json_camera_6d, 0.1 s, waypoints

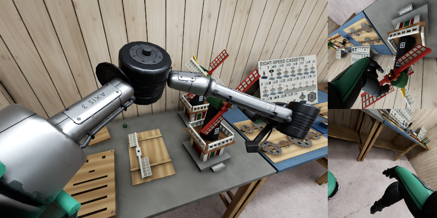R 451 668 215, 0 81 59, 48 -52 71, 96, tips 15 -12 123, 21 106 124, 4 106 125, -13 107 122, -28 104 102. L 265 -19 518, -36 -52 78, -66 -45 -60, 24, tips 15 -20 124, 15 -74 125, 6 -43 74, -10 -40 65, -22 -39 59. Base. Head 29 34. Camera 1464, -1 -82 -58
{"right": {"position": [0.451, 0.668, 0.215], "rotation": [-0.879, -0.277, 0.389, 0.477, -0.516, 0.711], "gripper": 0.096, "thumb": [0.015, -0.012, 0.123], "index": [0.021, 0.106, 0.124], "middle": [0.004, 0.106, 0.125], "ring": [-0.013, 0.107, 0.122], "little": [-0.028, 0.104, 0.102]}, "left": {"position": [0.265, -0.019, 0.518], "rotation": [-0.661, 0.729, 0.177, -0.659, -0.450, -0.603], "gripper": 0.024, "thumb": [0.015, -0.020, 0.124], "index": [0.015, -0.074, 0.125], "middle": [0.006, -0.043, 0.074], "ring": [-0.010, -0.040, 0.065], "little": [-0.022, -0.039, 0.059]}, "base": [0.000, 0.000, 0.000], "head": [0.499, 0.600]}

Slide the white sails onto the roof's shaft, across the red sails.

{"right": {"position": [0.451, 0.668, 0.215], "rotation": [-0.880, -0.275, 0.387, 0.474, -0.515, 0.714], "gripper": 0.096, "thumb": [0.015, -0.012, 0.123], "index": [0.021, 0.106, 0.124], "middle": [0.004, 0.106, 0.125], "ring": [-0.013, 0.107, 0.122], "little": [-0.028, 0.104, 0.102]}, "left": {"position": [0.255, 0.022, 0.488], "rotation": [-0.659, 0.730, 0.184, -0.662, -0.446, -0.602], "gripper": 0.026, "thumb": [0.015, -0.019, 0.124], "index": [0.015, -0.076, 0.125], "middle": [0.006, -0.044, 0.074], "ring": [-0.010, -0.040, 0.065], "little": [-0.021, -0.040, 0.059]}, "base": [0.000, 0.000, 0.000], "head": [0.495, 0.607]}
